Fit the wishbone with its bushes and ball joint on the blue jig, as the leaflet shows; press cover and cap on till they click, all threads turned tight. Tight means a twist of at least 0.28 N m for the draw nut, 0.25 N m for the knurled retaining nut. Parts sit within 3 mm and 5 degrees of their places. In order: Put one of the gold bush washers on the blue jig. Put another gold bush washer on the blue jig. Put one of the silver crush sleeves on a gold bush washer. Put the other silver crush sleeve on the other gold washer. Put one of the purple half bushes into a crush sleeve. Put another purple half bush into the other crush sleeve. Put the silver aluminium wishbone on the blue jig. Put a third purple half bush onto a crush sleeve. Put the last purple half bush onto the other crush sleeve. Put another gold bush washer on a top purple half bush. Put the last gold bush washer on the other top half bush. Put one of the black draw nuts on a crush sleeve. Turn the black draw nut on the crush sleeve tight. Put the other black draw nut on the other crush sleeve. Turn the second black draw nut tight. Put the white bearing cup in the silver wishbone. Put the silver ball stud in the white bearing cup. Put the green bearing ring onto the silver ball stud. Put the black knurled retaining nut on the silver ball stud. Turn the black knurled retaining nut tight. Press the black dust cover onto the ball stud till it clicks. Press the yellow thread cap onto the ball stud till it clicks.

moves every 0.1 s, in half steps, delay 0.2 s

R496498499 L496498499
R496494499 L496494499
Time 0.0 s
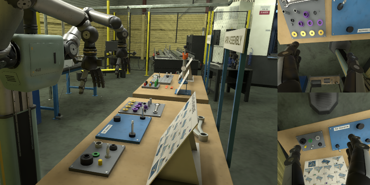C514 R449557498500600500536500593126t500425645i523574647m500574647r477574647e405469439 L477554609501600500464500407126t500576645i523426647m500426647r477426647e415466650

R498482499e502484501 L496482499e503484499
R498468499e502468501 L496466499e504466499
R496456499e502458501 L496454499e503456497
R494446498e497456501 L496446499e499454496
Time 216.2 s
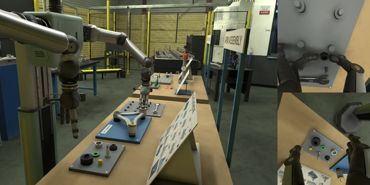C514 R439587451500600501454499589126t500425645i523574647m500574647r477574647e379488419 L519624654500600500515500599022t500521629i523398629m500481630r477397629e469505683

Lt500497500m500504500
Lt500501500m500501500
Lt500499498i500502502m500503498r500501501
Lt500497498i500506505m500506497r500505504
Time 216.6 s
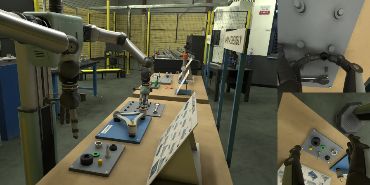C514 R439587451500600501454499589126t500425645i523574647m500574647r477574647e379488419 L519624655500600500515500599017t500519629i523398629m500485630r477397629e469505683

Lt500496498m500507497r500507506
Lt500495498i500506505m500507497
Li500506505m500507497r500506505
Li500506505r500507505
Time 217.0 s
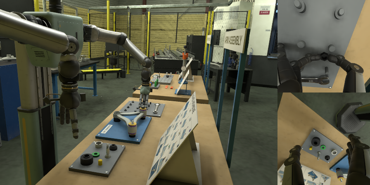C514 R439587451500600501454499589126t500425645i523574647m500574647r477574647e379488419 L519624654500600500515500599015t500519628i523400631m500486630r477399631e469505683

Li500506505r500507506
L499498504i500506505m500508497
L499478504
L499454502i500508506r500506505
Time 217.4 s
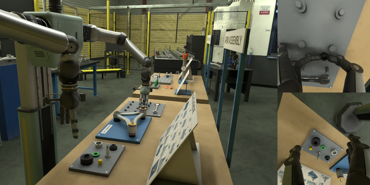C514 R439587451500600501454499589126t500425645i523574647m500574647r477574647e379488419 L519624654500600499515501599015t500518628i523402633m500486630r477402633e469505684

L498432489t500495498i500506504r500507505
L494418475
L491426448502492501500
L489444426502484501500i500503502m500508496e523480485
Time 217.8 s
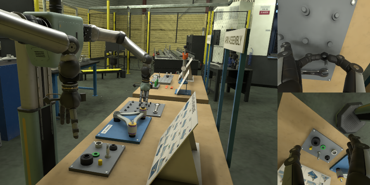C514 R439587451500600500454499589126t500425645i523574647m500574647r477574647e379488419 L519613653500600500515500599014t500518628i523411640m500486630r477410639e465501687

L488466410500482500500
L487480402500482500500
L484486398500482500500
L484488398500482500500i500499499r500498499
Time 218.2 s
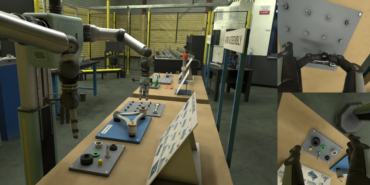C514 R439587451500600501454499589126t500425645i523574647m500574647r477574647e379489419 L517602637501600500504500600014t500518628i523413642m500486630r477413642e471498682

L482488398500482500500
L483488396500482500500i500500499e556496433
L484488398500482500500i500502501e551494429
L486488399500482500500i500504502e549496424
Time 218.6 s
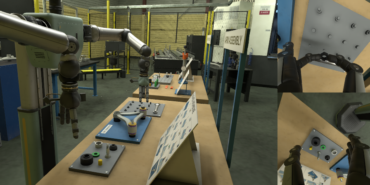C514 R439587451500600501454499589126t500425645i523574647m500574647r477574647e379489419 L513600614500600501490499600014t500518628i523414641m500486630r477412641e482498670

L483488400500482500500t500496499i500505503
L485488401498482499500
Re504500501 L484488398498482499500e538494412
L486488399500482500500e536478402
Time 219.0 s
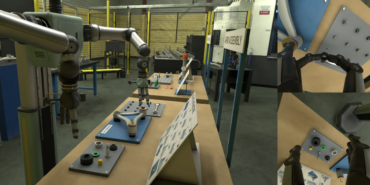C514 R439587451500600501454499589126t500425645i523574647m500574647r477574647e379488419 L510598591500600501477499597014t500518629i523418643m500486630r477412640e491498653

L486486397500482500500
L486486399498482499500e520490405
L485490401498482499500e515480401
L487488402499482497500e508486396
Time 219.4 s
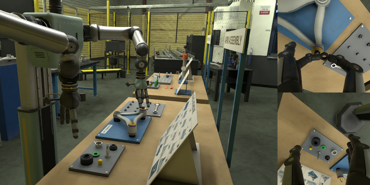C514 R439587451500600501454499589126t500425645i523574647m500574647r477574647e379488419 L506595568499600501464499593015t500518629i523419644m500486630r477412640e497495632

L485486401501482498500e502480394
L483488400500482500500e495484396
L486486399498482499500e488496398
L486488399499482497500
